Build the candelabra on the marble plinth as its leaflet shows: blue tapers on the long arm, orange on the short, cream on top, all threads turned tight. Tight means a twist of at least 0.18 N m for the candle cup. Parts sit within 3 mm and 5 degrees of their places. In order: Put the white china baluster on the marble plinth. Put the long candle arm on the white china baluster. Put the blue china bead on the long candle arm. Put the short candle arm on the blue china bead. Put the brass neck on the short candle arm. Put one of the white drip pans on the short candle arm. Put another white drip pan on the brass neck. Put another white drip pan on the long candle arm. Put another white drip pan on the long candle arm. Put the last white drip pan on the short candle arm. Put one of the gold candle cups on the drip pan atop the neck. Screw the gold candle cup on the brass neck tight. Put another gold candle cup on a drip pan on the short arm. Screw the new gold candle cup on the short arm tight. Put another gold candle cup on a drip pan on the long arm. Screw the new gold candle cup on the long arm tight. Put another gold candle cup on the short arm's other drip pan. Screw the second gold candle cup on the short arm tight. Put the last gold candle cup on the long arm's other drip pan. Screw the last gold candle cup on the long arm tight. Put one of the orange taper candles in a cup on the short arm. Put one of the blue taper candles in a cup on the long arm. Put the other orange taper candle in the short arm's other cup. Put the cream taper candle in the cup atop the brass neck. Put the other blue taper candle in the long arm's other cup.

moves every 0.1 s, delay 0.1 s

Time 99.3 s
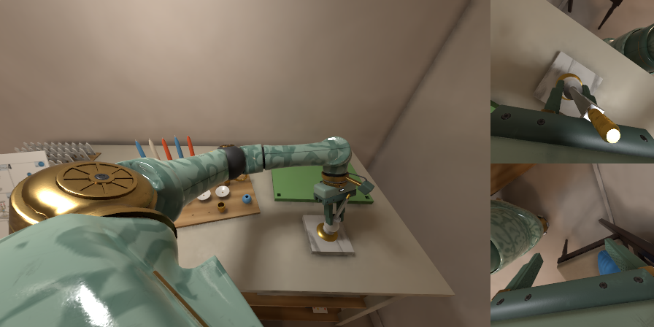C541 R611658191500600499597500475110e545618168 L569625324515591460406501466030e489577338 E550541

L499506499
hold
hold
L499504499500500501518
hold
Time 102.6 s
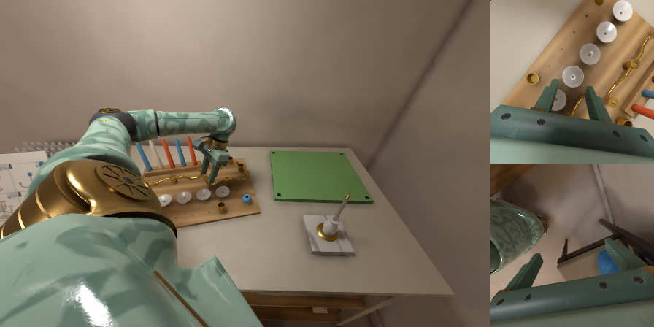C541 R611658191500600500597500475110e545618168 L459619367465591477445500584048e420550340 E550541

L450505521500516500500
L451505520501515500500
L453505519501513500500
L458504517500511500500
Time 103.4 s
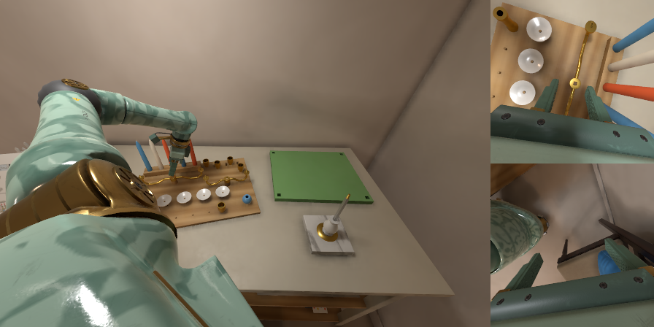C541 R611658191500600500597500475110e545618168 L425624382459591490476500597048e413536335 E550541

L497500501
hold
hold
hold
L501508500500500500495
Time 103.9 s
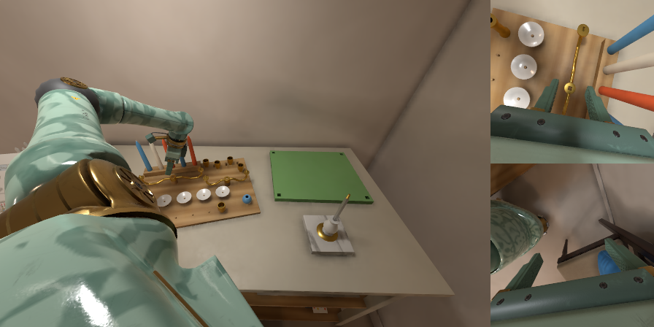C541 R611658191500600499597500475110e545618168 L422624383459591491479500598048e413536335 E550541

L501517500
L501522500
L501523500
L501520500
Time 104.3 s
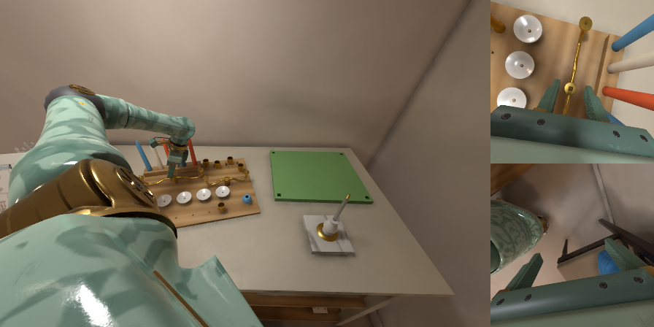C541 R611658191500600499597500475110e545618168 L422630383459591491479500598043e414540336 E550541

L500515500
L500508500
L500502500
hold
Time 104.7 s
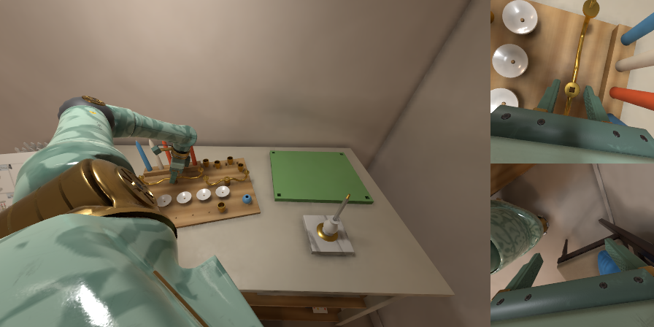C541 R611658191500600499597500475110e545618168 L422637383459591491479500598043e415545337 E550541

hold
hold
hold
L500500500500500500473
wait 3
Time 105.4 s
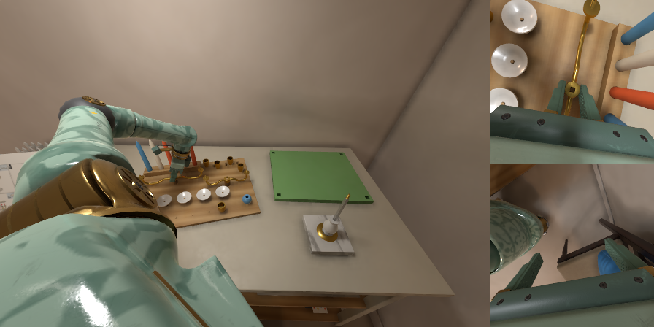C541 R611658191500600499597500475110e545618168 L422637383459591491479500598025e415545337 E550541

L500494499
L500483499
L504471499
L513463498500501500500
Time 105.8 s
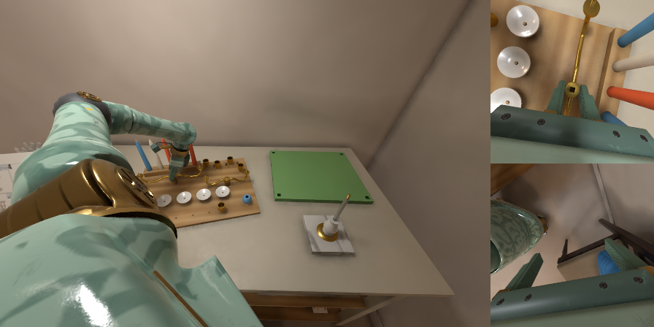C541 R611658191500600499597500475110e545618168 L423631383459591491479500598025e414540336 E550541

L520464497500505500500
L526470496500512500500
L529477496500517500500
L530481495499519500500
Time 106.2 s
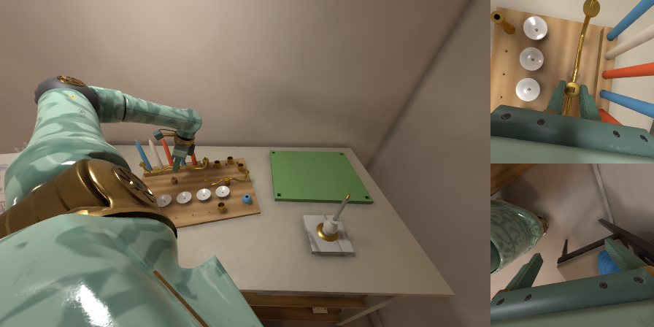C541 R611658191500600499597500475110e545618168 L434618381458591499495499600025e413534335 E550541

L530484494499519500500
L531486494500519500500
L530487494500518500500
L530488494500518499500
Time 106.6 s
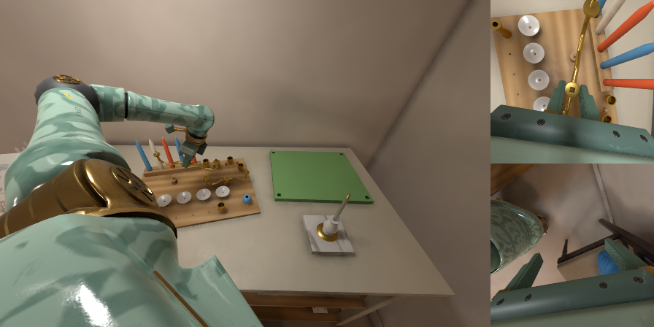C541 R611658191500600499597500475110e545618168 L445612379458590509520500598025e413535335 E550541

L529489494500518499500
L528491494499519500500
L527492494499519500500
L526492494500518500500
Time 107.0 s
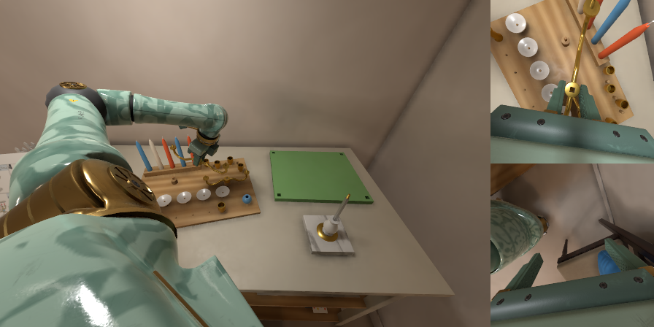C541 R611658191500600499597500475110e545618168 L459607377464591521550500586025e415539337 E550541

L525492493500518500500
L525492493500519500500
L525492494500519500500
L525493494500518499500
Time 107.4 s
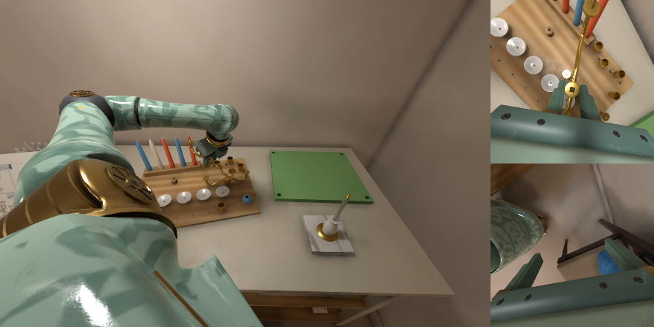C541 R611658191500600499597500475110e545618168 L469605374469590530570500571025e417543338 E550541

L524494493500518499500
L523494493500519500500
L523493493500519500500
L523493493500518500500
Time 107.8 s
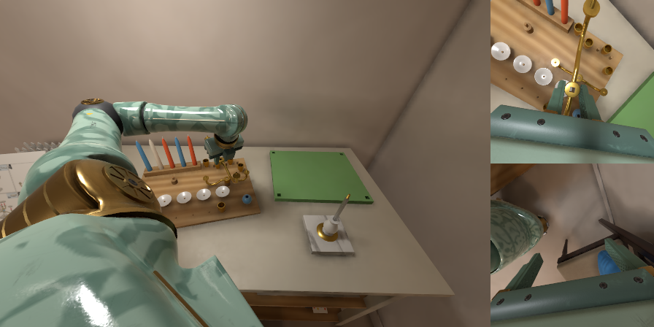C541 R611658191500600499597500475110e545618168 L480602372479591537587500549025e419547340 E550541

L523494492500518500500
L522495492500519499500
L522494492500519499500
L523494492500518500500
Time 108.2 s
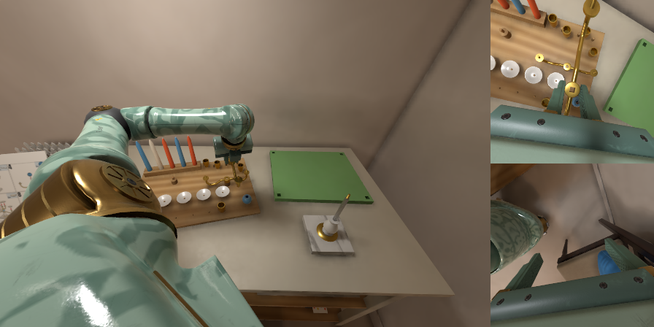C541 R611658191500600499597500475110e545618168 L491599368492591542598500519025e423553341 E550541

L523494492500518500500
L522495491500519500500
L522494491500519500500
L522494491500518499500
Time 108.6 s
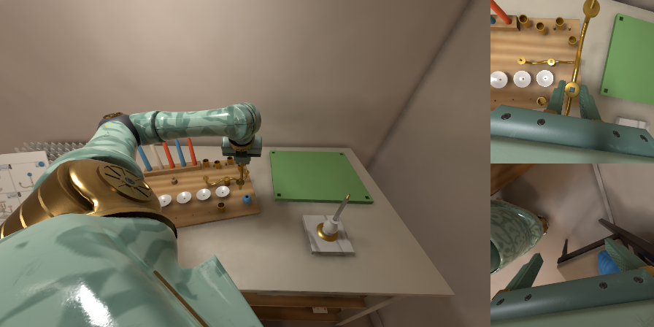C541 R611658191500600499597500475110e545618168 L501597365504591542600501490025e427558342 E550541

L523495490499518499500
L523494490500519500500
L523494490500519500500
L523494489500518499500
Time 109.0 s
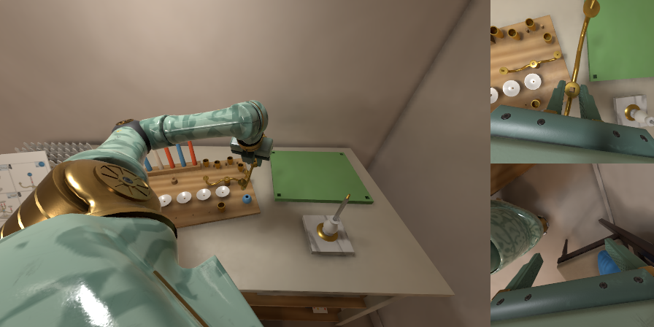C541 R611658191500600499597500475110e545618168 L511595361515591539593501462025e432562343 E550541

L523494489500518499500
L523494489500519500500
L524494488500519500500
L524494487500518499500
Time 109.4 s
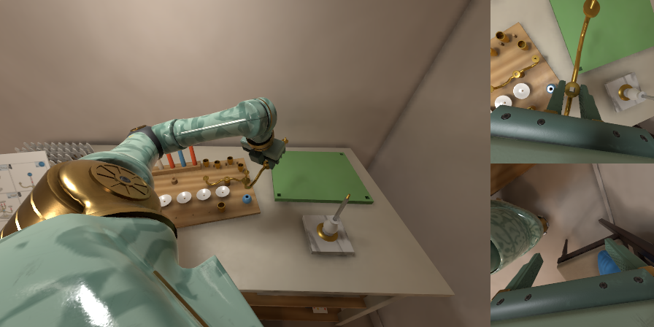C541 R611658191500600499597500475110e545618168 L521593356526591533578501438025e439567344 E550541

L524494487500518499500
L525494486500519500500
L526493485500519500500
L527493485500518499500
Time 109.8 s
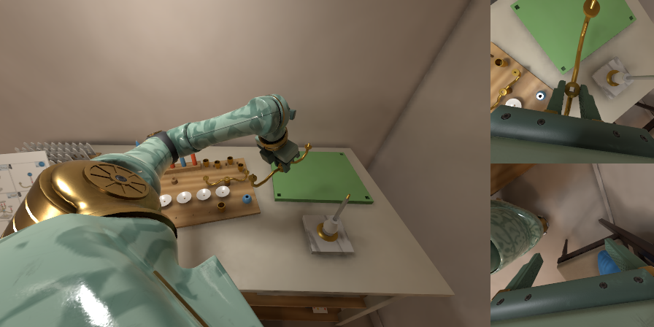C541 R611658191500600499597500475110e545618168 L532591350534591524558501418025e448571345 E550541

L527493484500518499500
L528493483500519499500
L529493482500519500500
L529493481500518500500e532507497
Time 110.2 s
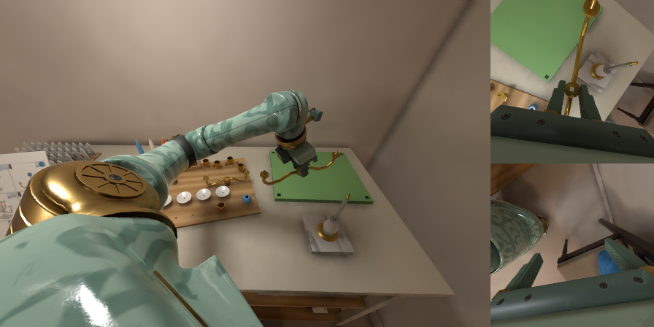C541 R611658191500600499597500475110e545618168 L545588343539591514532501405025e460573345 E550541

L529493480500518499500
L529493480500518499500
L526494481500516499500
L520496485500512499500
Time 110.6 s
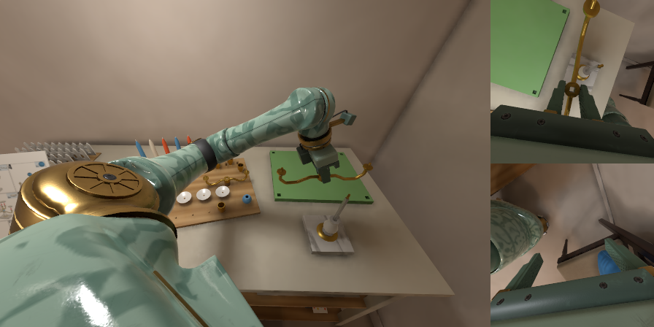C541 R611658191500600499597500475110e545618168 L557586335542591503506500400025e474575343 E550541

L513498490500507500500
L505499495500503500500
hold
hold
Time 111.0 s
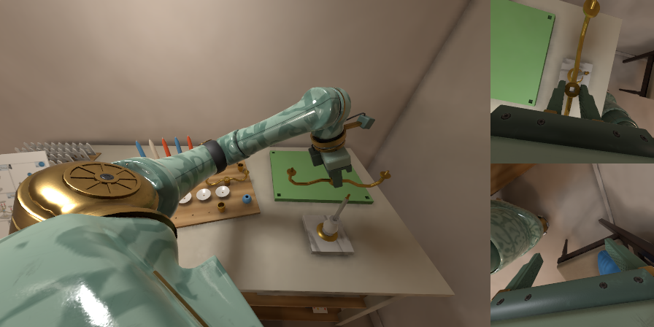C541 R611658191500600499597500475110e544618168 L561586332542591500499500400025e478575342 E550541

hold
L509500493
L518501486499499501500
L520502484500499502500
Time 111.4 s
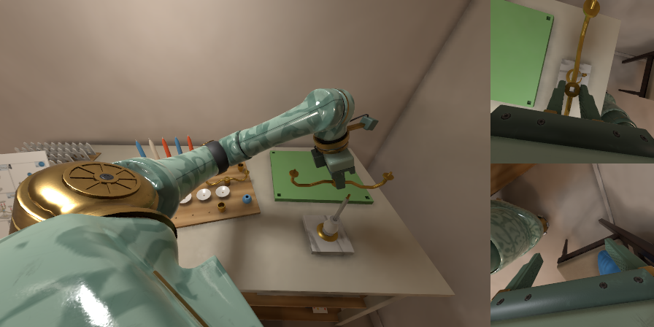C541 R611658191500600499597500475110e545618168 L565586329541591500500500400025e482575341 E550541

L516503487500500502500e520503492
L509504492e512505493
L504504495
L501502498
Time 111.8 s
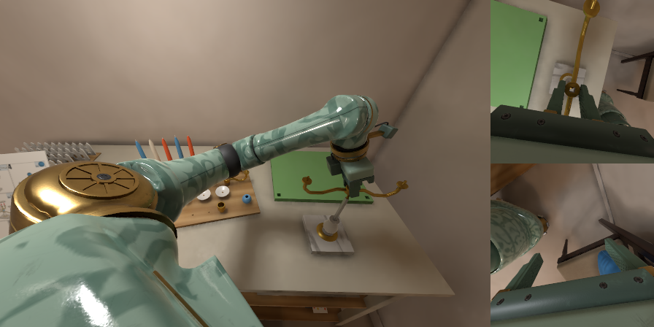C541 R611658191500600499597500475110e545618168 L569588326539592500500500400025e487576339 E550541

hold
hold
L500500500
L500502499
L500506499
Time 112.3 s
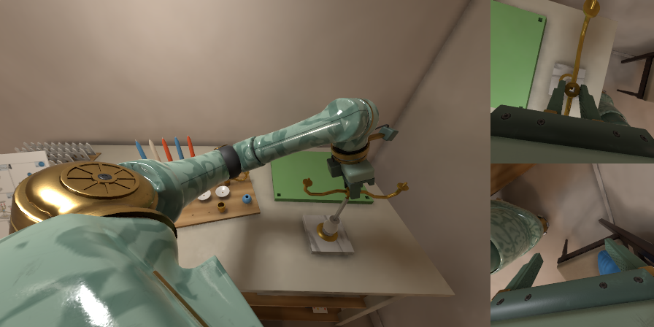C541 R611658191500600499597500475110e545618168 L570589325539592500500500400025e488577338 E550541

L499508499
hold
L499500500
hold
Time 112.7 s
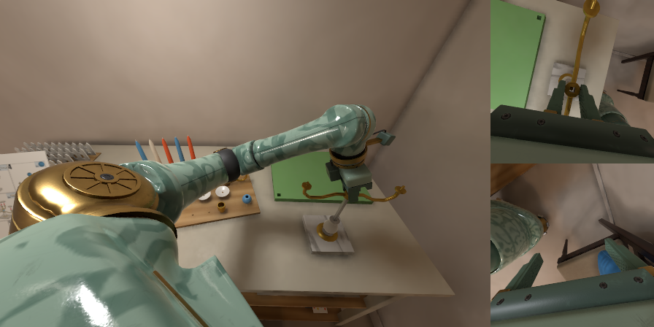C541 R611658191500600499597500475110e545618168 L570592325539592500500500400025e487579338 E550541

hold
L500508500
L500518500
L499527499
L499532499
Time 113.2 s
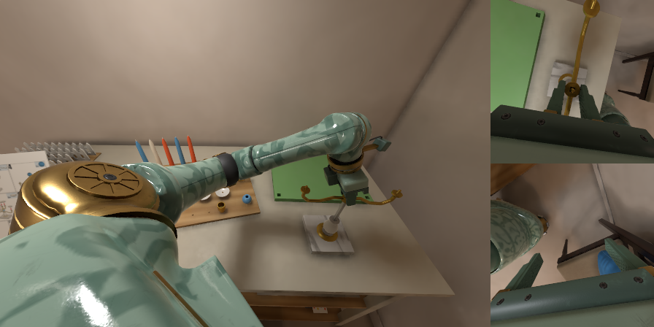C541 R611658191500600499597500475110e545618168 L570597325539592500500500400025e486581336 E550541

L499535499e492524485
L499535499
L499532499
L499526499
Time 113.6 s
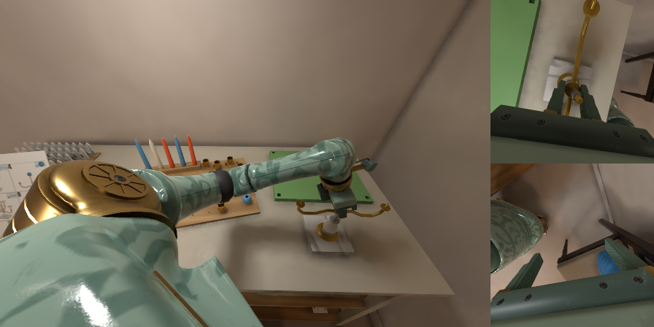C541 R611658191500600499597500475110e545618168 L570612325540592500500500400025e482591330 E550541

L499519498
L499513498
L499506498
hold
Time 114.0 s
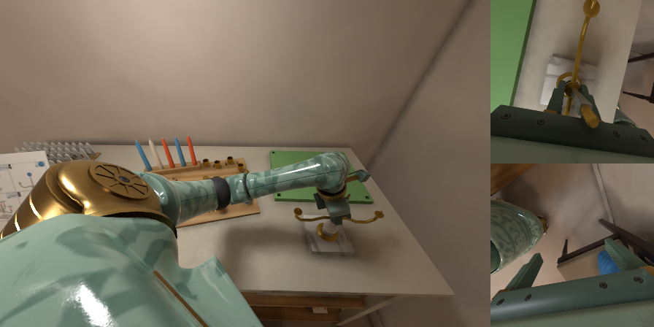C541 R611658191500600499597500475110e545618168 L570619325540591500500500400025e480595327 E550541

hold
L499503498499500501532
hold
hold
hold
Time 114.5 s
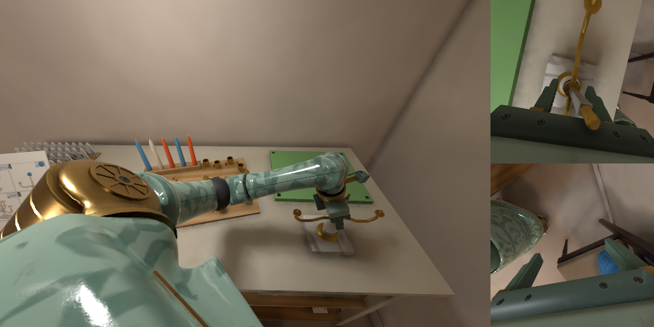C541 R611658191500600499597500475110e545618168 L570620325540592500500500400057e480595327 E550541

L499494500
L498485501
L493476503500497500500
L485470507500493500500e494489512
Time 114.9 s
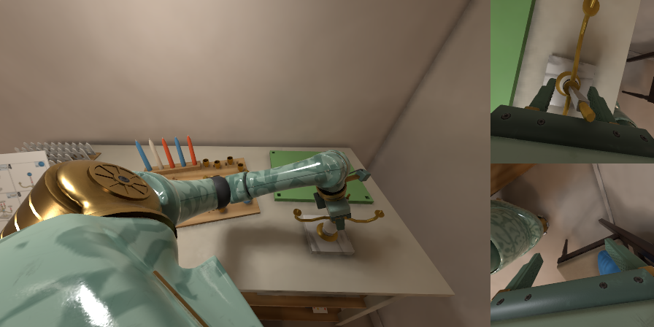C541 R611658191500600499597500475110e545618168 L569616325540592500501500400057e480593330 E550541

L476472513500488500500
L470478519500484500500
L466487522500483500500
L466495522500483500500
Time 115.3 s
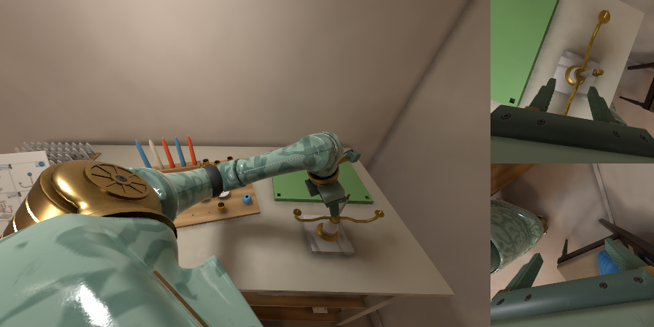C541 R611658191500600500597500475110e545618168 L558606332540591508520500402057e470588336 E550541

L468500520500482501500e470495506
L469503519500482501500e472497503
L471506518500482500500
L472508517500482500500
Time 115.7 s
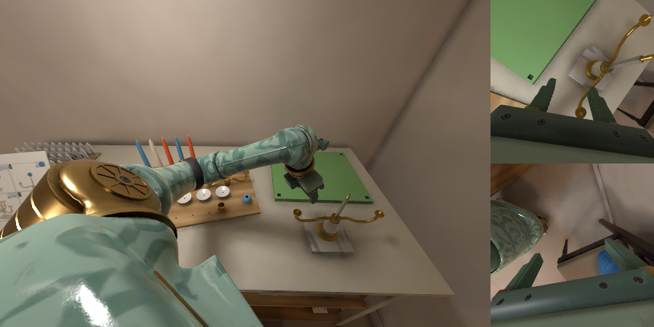C541 R611658191500600500597500475110e545618168 L546606339537591517542500409057e461586338 E550541

L473508516501482500500
L473509515501483500500
L473510515500483501500
L473511515500483501500e478498496
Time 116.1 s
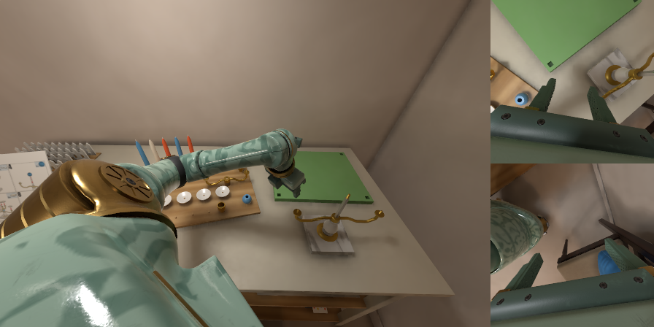C541 R611658191500600500597500475110e545618168 L534609346532591526564500423057e449585338 E550541

L472513514500483500500
L470515514501482500500
L468516514501482500500
L467518514501483500500
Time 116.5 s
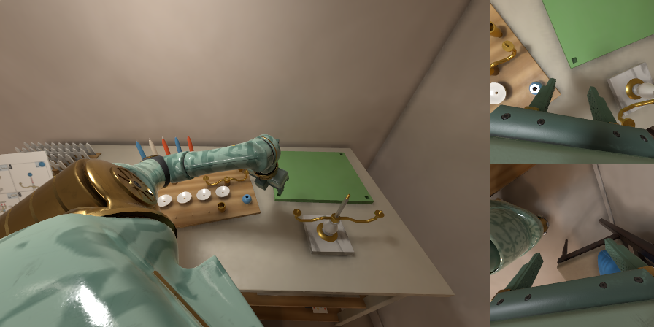C541 R611658191500600500597500475110e545618168 L522615352524591534582499443057e438583336 E550541

L467519513500484501500
L470519511500486501500
L476516509501489500500e483496494
L482514505501492500500
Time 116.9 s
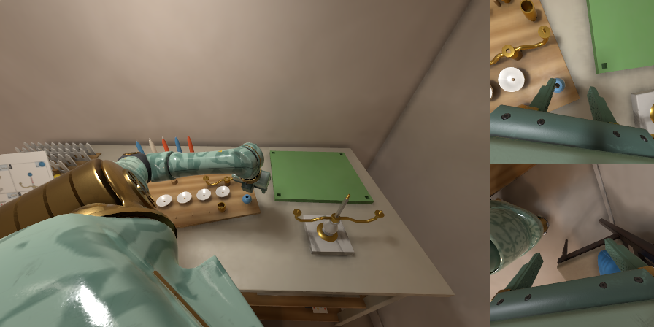C541 R611658191500600500597500475110e545618168 L507624359515591539594499466057e426579333 E550541

L489509503500495500500
L495503501
hold
hold
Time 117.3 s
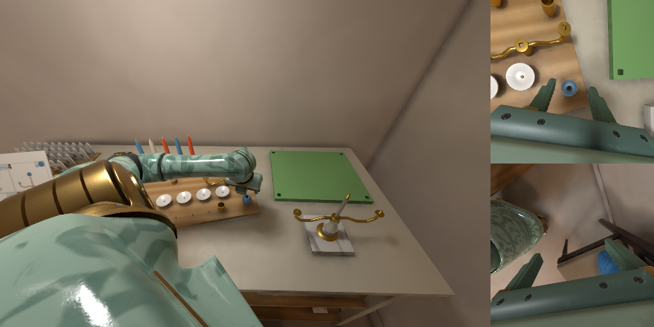C541 R611657191500600499597500475110e545618168 L503627360512591540596499472057e424577332 E550541

L500500500
L500505500
L499513499500500501500
L499520498
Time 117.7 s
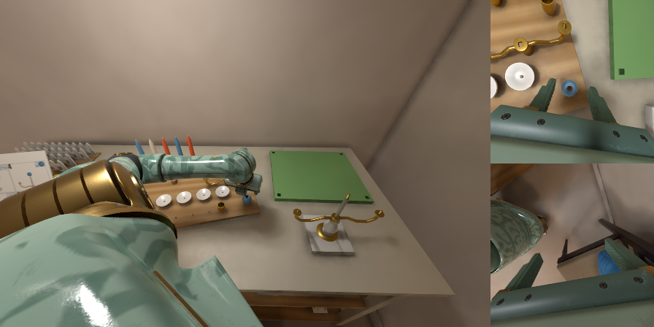C541 R611657191500600499597500475110e545618168 L503630360512591540596500472057e424579331 E550541

L499525498
L499524499
L500519499
L500513499
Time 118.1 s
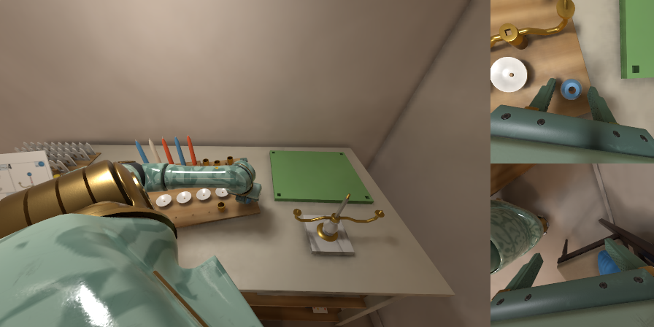C541 R611657191500600499597500475110e545618168 L503640359511591540596500472057e425583328 E550541

hold
hold
hold
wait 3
L500499501
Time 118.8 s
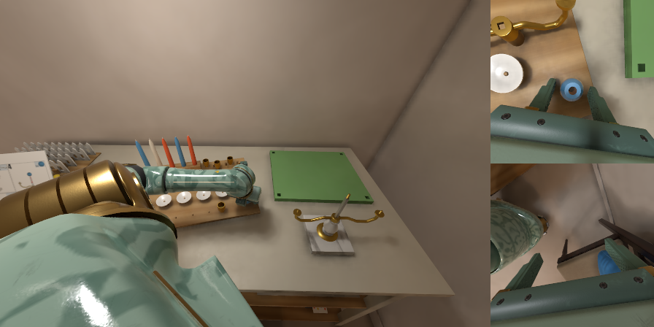C541 R611657191500600499597500475110e545618168 L503641359512591540596500472057e425584328 E550541

hold
hold
hold
L500500499500499500476
hold
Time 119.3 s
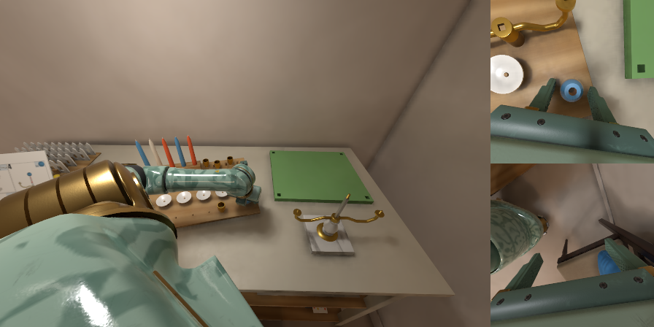C541 R611657191500600499597500475110e545618168 L503641359511591540596500472049e425584328 E550541

hold
hold
L500493500
L501483500
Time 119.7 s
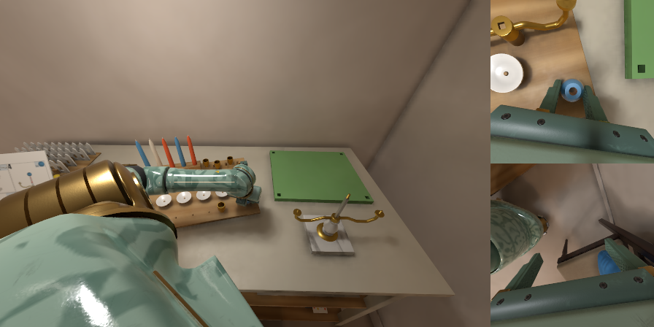C541 R611657191500600499597500475110e545618168 L503640359511591540596500473038e425584328 E550541

L509475498
L522471494e521510505
L533468491500502500500e532516505
L539466488501506500500
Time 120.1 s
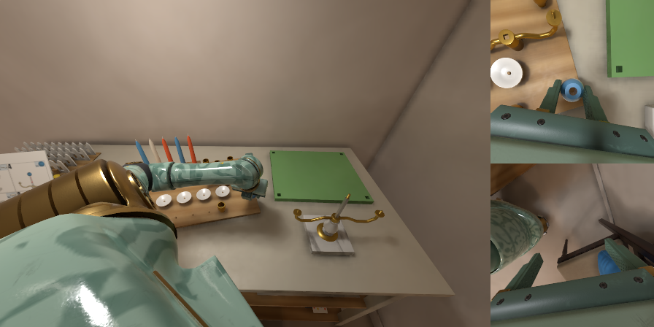C541 R611658191500600499597500475110e545618168 L511628357512591540596500472038e433586331 E550541

L540465484500509500500
L540464482500512500500
L539464480500514500500
L538464478500516500500
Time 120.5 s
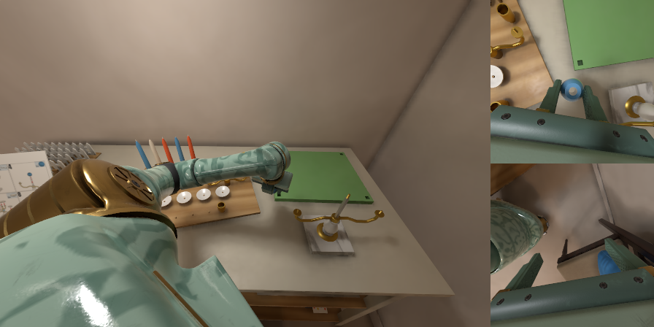C541 R611658191500600499597500475110e545618168 L526615351517591539591501458038e446588335 E550541

L537464476499517500500
L537465474499517499500
L535466473499517499500e538479511
L533466472500516500500e537473512
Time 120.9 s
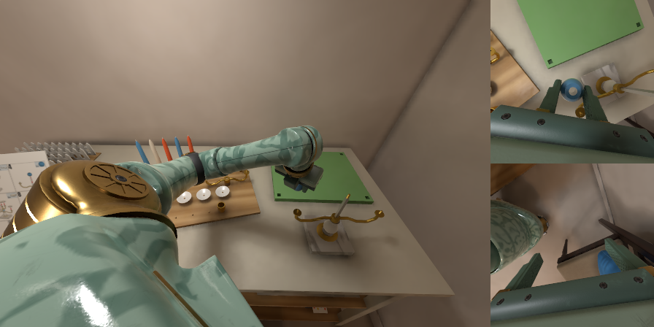C541 R611658191500600499597500475110e545618168 L544598339527591532576501434038e468581341 E550541

L529469473500513500500e533469511
L524474475499510499500e529473507
L519480479499507499500e524482502
L515486483499505500500e520490499
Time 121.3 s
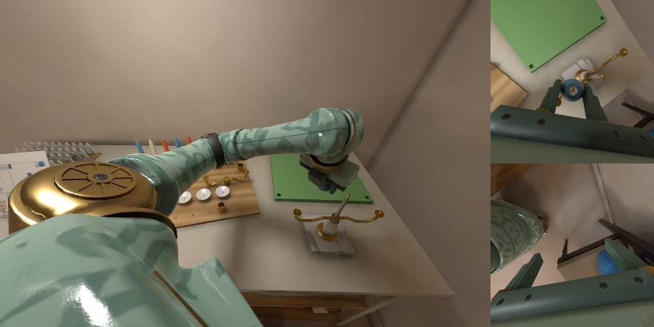C541 R611658191500600499597500475110e545618168 L555586328532591528564501423038e481569344 E550541

L510491489499503500500e513494498
hold
L500499499
hold
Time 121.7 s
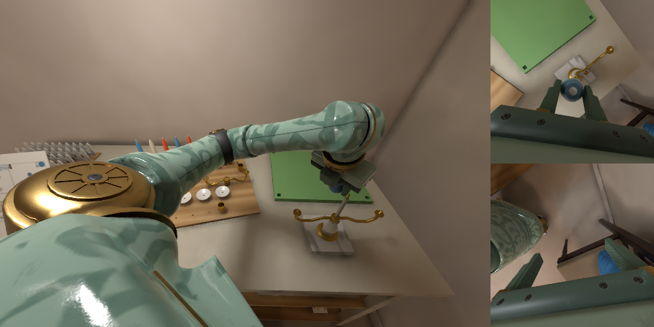C541 R611658191500600499597500475110e545618168 L558584325532591526562500422038e485568344 E550541

hold
L512501500498501502500e509493499
L523503500496501505500e520490496
L525505500496501505500e523495493
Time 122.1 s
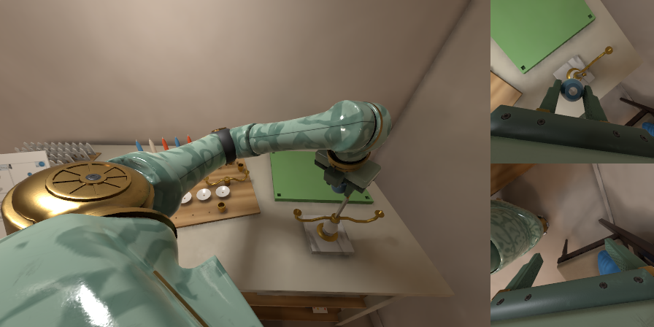C541 R611658191500600499597500475110e545618168 L563585326529593523561500421038e489566343 E550541

L521506499497501504500e519501492
L513505499498500502500
L506505500499500501500
L502506500
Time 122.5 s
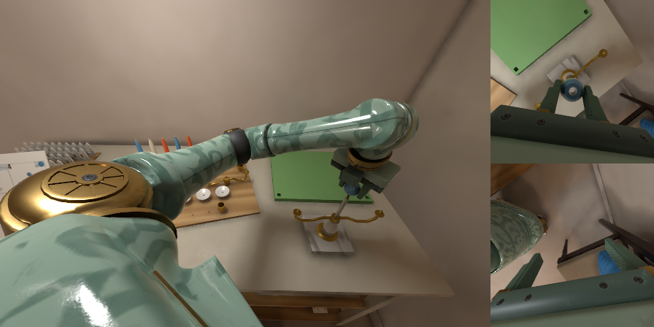C541 R611657191500600499597500475110e545618168 L569588325525595520561500421038e495566340 E550541

L501506500
L500507500
L499508499
L499508499
